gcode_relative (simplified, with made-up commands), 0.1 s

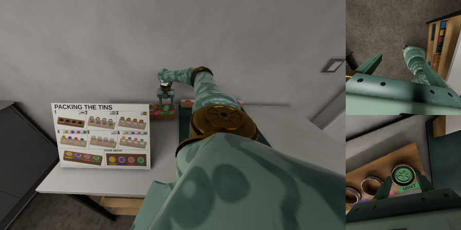R 363 -705 73, 1 0 -100, -97 -25 -1, 64. L 360 309 329, 0 0 -100, 0 -100 0, 110. Base. Head -70 39. Camera 85 -81 535, 27 -73 -63, -94 -34 0

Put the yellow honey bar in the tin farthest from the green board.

T1 G91 G1 X-9.3 Y-2.6 Z9.5 A-0.5 B-0.1 C0.0 S63.6
